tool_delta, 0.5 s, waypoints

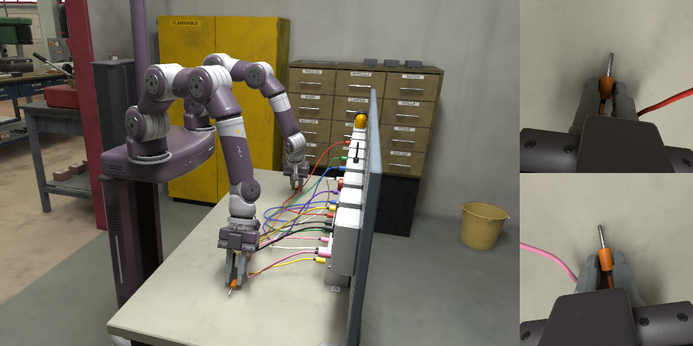R -48 572 785, -9 91 -40, -97 1 24, 19. L 164 573 1402, 12 92 38, 96 -1 -28, 20. Base. Camera 591, 1 35 94, 100 -2 0

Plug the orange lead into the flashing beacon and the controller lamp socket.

R497500500500500500481 L495501499500500500480 B500500500
